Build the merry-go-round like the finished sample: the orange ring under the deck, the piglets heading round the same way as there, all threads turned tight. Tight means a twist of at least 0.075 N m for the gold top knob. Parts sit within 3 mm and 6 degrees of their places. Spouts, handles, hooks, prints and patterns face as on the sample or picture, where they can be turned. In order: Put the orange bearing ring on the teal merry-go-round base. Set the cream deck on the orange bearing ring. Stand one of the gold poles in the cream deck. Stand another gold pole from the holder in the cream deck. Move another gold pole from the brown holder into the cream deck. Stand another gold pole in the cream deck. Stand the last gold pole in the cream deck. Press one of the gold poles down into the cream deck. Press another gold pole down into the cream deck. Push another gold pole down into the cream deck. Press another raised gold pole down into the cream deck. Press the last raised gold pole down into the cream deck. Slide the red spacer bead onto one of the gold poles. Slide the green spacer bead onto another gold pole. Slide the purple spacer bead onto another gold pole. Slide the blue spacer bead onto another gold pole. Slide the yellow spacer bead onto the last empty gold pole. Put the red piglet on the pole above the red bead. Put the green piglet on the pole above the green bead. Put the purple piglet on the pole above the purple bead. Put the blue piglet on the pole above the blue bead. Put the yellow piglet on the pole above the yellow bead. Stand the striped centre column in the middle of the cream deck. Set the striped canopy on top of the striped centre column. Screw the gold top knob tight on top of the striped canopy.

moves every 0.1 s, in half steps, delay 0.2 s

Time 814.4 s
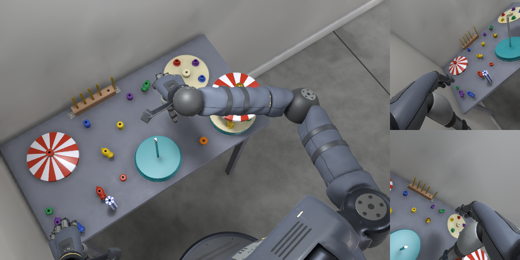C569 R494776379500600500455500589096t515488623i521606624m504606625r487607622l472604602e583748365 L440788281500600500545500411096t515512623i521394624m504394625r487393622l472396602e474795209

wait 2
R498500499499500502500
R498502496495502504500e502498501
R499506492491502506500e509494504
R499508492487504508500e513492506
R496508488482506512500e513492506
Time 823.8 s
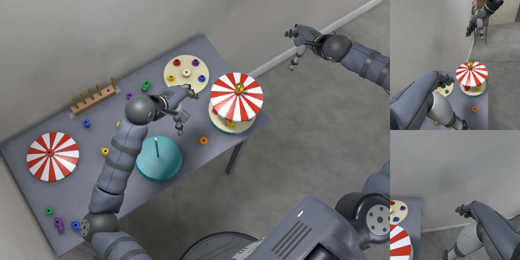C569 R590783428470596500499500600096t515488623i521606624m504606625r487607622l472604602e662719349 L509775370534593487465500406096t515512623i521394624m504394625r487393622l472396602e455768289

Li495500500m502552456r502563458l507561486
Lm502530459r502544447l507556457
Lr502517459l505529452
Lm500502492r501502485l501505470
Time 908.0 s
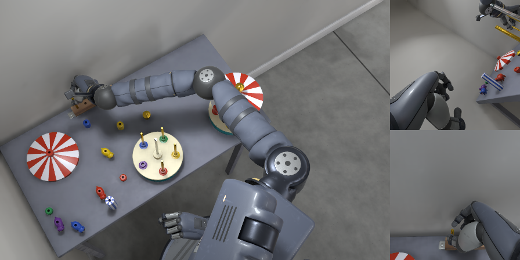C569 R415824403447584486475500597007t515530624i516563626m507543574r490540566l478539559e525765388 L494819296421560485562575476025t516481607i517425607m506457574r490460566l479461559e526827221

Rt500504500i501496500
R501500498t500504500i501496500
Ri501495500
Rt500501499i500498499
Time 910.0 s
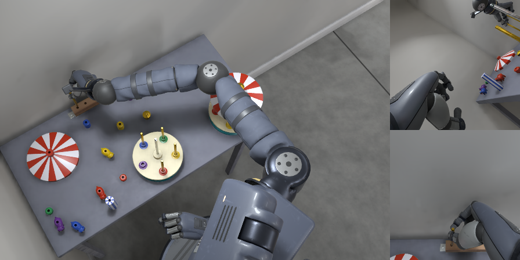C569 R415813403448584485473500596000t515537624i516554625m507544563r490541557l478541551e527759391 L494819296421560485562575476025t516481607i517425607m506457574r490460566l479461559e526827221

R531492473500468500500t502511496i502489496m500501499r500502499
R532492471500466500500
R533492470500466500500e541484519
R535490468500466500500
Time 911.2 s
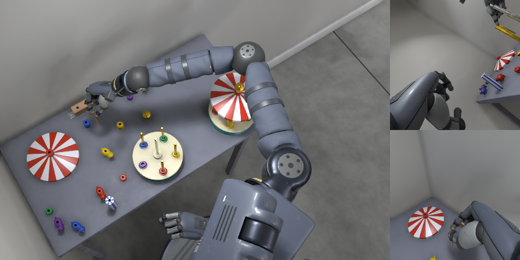C569 R438806381471584454415500553000t515537624i516554625m507545562r490543556l478542551e551752401 L494819296421560485562575476025t516481607i517425607m506457574r490460566l479461559e526827221

R538498463500462500500
R536500462500462500500e512516501
R536500462501462498500e507512500
R536502462501462498500e506518499
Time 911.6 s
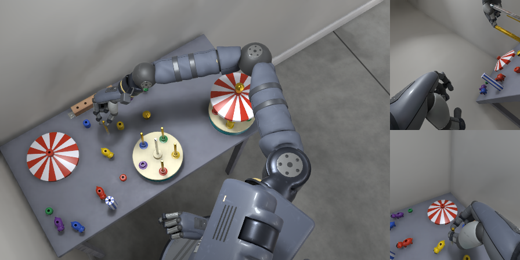C569 R445805374483584449405499530000t515537624i516554625m507545562r490543556l478542551e556755402 L494819296421560485562575476025t516481607i517425607m506457574r490460566l479461559e526827221

R536502462500460500500e501520498
R536504462498460499500e501516498
R536504462498462499500e498510499
R538504460500462500500
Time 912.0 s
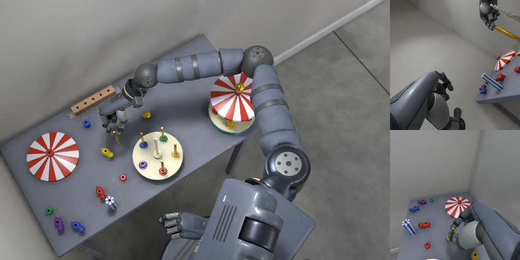C569 R455805365501584446400500498000t515537624i516554625m507545562r490543556l478542551e558758402 L494819296421560485562575476025t516481607i517425607m506457574r490460566l479461559e526826221

R538504460500462500500
R536504459500462500500
R534504463500464500500
R529510469500470500500
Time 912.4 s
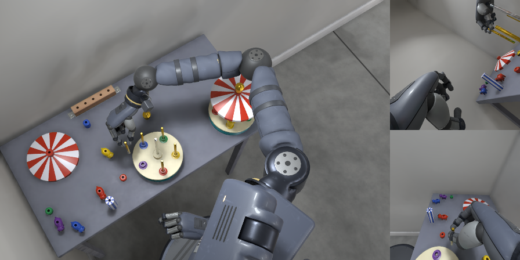C569 R464806357516584449405500470000t515537624i516554625m507545562r490543556l478542551e557761402 L494819296421560485562575476025t516481607i517425607m506457574r490460566l479461559e526827221

R524514476500476500500
R516516484500486500500
R507512493500492497500
R502506497
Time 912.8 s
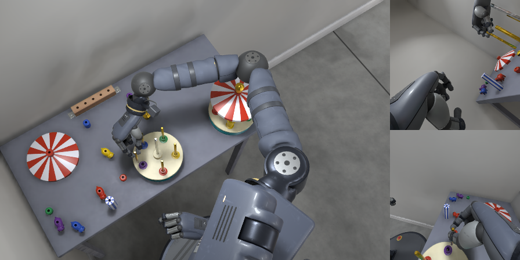C569 R471808350527585454414499449000t515537624i516554625m507545562r490543556l478542551e555763401 L494819296421560485562575476025t516481607i517425607m506457574r490460566l479461559e526827221

R498502499500500500500
hold
hold
R508504506
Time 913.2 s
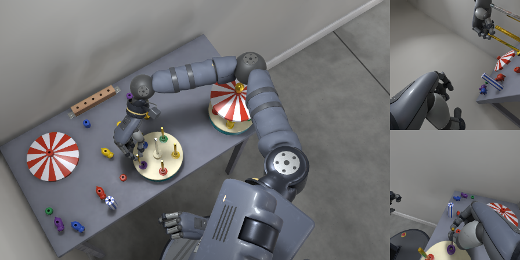C569 R472810349529584455416500446000t515537624i516554625m507545562r490543556l478542551e554764401 L494819296421560485562575476025t516481607i517425607m506457574r490460566l479461559e526827221

R512508511499500502500
R510510510
R505508503
R500510500
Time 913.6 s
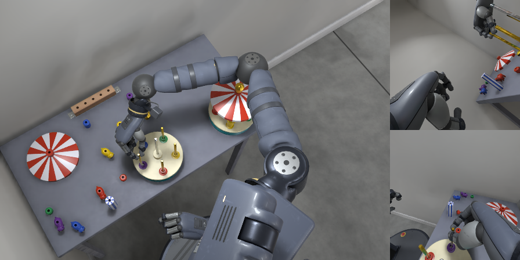C569 R473810350529584455416500446000t515537624i516554625m507545562r490543556l478542551e556765401 L494819296421560485562575476025t516481607i517425607m506457574r490460566l479461559e526827221

R500512500
R500514500
R500512500
R501504498e497494500
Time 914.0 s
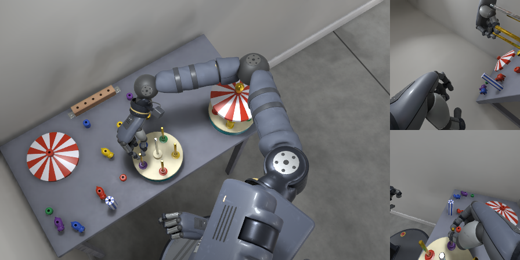C569 R474813350528584454416499446000t515537624i516554625m507545562r490543556l478542551e556766401 L494819296421560485562575476025t516481607i517425607m506457574r490460566l479461559e526827221

R501496498
R500494500
hold
hold
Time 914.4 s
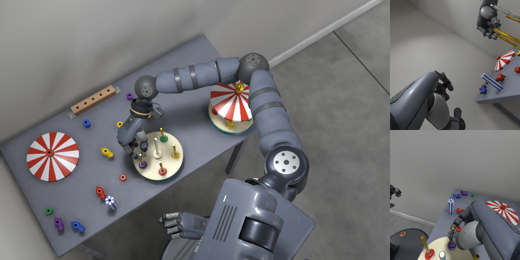C569 R474814350528584454416499446000t515537624i517554625m507545562r490543556l478542551e556766401 L495819296421560485562575476025t516481607i517425607m506457574r490460566l479461559e526827221

hold
Rt501505498i501494498
Rt501500500i500499500
Rt500499500i500502500
Rt500498500i500503500
Rt500497500i500504500
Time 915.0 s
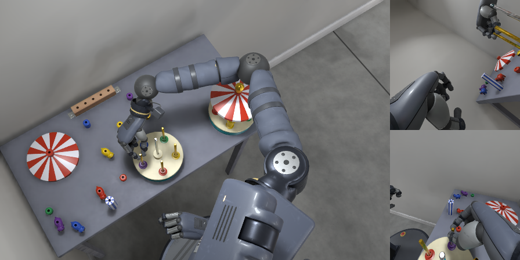C569 R474813350528584454416499446000t515536624i516555626m507545562r490543556l478542551e556765401 L494819296421560485562575476025t516481607i517425607m506457574r490460566l479461559e526827221

Rt500495500i499506500m500500502r500499502l500499501
Rt500496500m500497504r500496504l501497503
Rt500498500i499504500m500498508r500499505l501498505
Rm500499504r500499503l500499503
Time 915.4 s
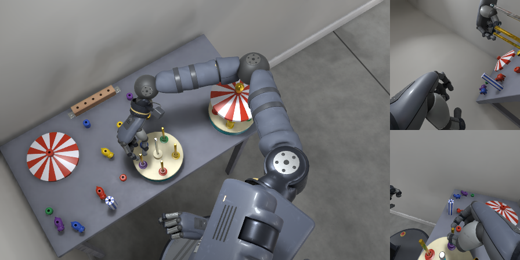C569 R474813350528584454416499446004t515533624i516559625m507545563r490543556l478542551e556765401 L494819296421560485562575476025t516481607i517425607m506457574r490460566l479461559e526827221

Rm500499504r500500506l500500502
R500490500m499500505l500500502
R500470500r500499505
R500460500505500503500r500500502
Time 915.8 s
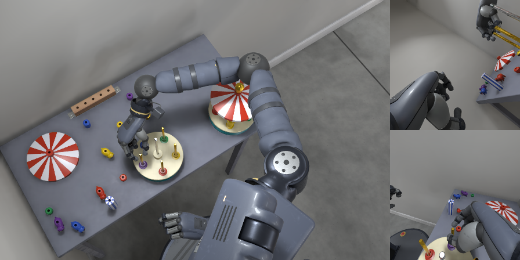C569 R474813350528584454416499446007t515531624i516563626m507543569r490540563l478539555e556765401 L494819296421560485562575476025t516481607i517425607m506457574r490460566l479461559e526827221

R500470497513500509500l500500502
R501482496522500513500t500504500i501495500m500501501l501500503
R503490495527500517500
R503490495529500518500i500494500
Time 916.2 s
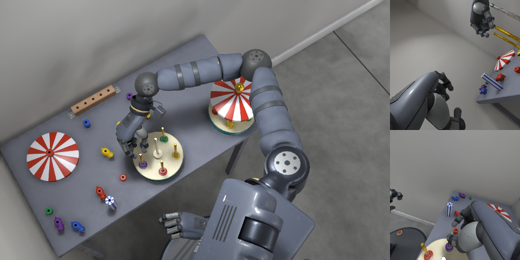C569 R474807350525588460416499446007t515531624i516563626m506543573r490540566l478539558e557762402 L494819296421560485562575476025t516481607i517425607m506457574r490460566l479461559e526827221

R503492495527500517500t500503501i500494500
R502492494525500517500t500503500i500495500e514470505
R501492496525500517500t500504500i501494499e512474504
R502494497524500514500t500505500e506478502
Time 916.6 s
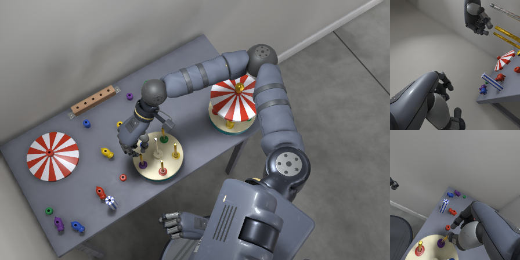C569 R474805350513597480416500446000t515535624i516556626m506544574r490540566l479539560e560757403 L495819296421560485562575476025t516481607i517425607m506457574r490460566l479461559e526827221

R502494497521500512500i500497500
R501496498516500509500t500504500
R501496498510500507500t500503499
R501498498507500505500t500508497i501492497m500500498r500500499l500500499
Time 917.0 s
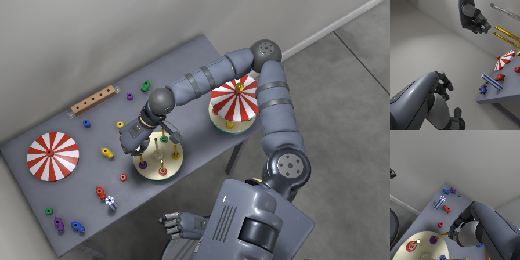C569 R474804350502600496416500446000t515539625i516552626m506544574r490540566l479539560e562752403 L494819296421560485562575476025t516481607i517425607m506457574r490460566l479461559e526827221

Rt501512496i502488496m500500497r500500497l500500497
Rt500505498i501495498m500500497
Rt500505499m500500497r500500497
Rm500500497r500500497l500500498
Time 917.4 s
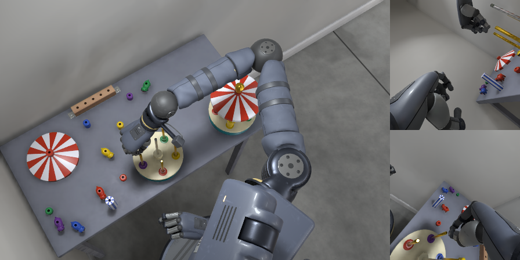C569 R474804350500600500416500446000t515541624i517551626m506544572r490540564l479539558e563751403 L495819296421560485562575476025t516481607i517425607m506457574r490460566l479461559e526827221

R500510500t500504499i501500500m500500498r500501499
R500524500t500504499i500502501m500500501r500500501l500500501
R500530500m500500503r500500503l500500502
R500526500t500504499m500500504l500500503
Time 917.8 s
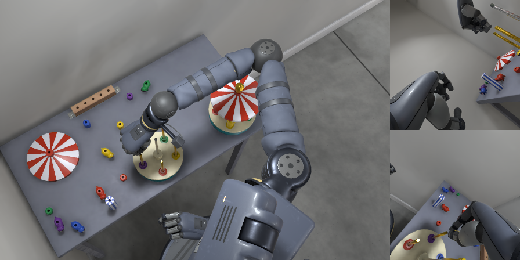C569 R474805350500600500416500446000t515539625i517550625m506544569r490540562l479539556e562751403 L494819296421560485562575476025t516481607i517425607m506457574r490460566l479461559e526827221

R498518499t501507498i501496499m500500501r500500501l500500501
R493514495t501509497i501492497m500500499r500501499l500500499
R493516495t501510497i501490496m500500497r500500497l501500497
R497522498m500500497
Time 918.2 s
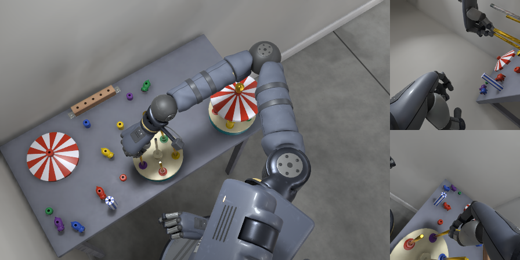C569 R473809350500600500416500446000t515541625i517552626m506544573r490540564l478539558e562754403 L494819296421560485562575476025t516481607i517425607m506457574r490460566l479461559e526827221

R500526500m500500497r500500497l500501498
R502528501
R502524501r499501499l500501499
R503524502t502510497m500500499r499501499
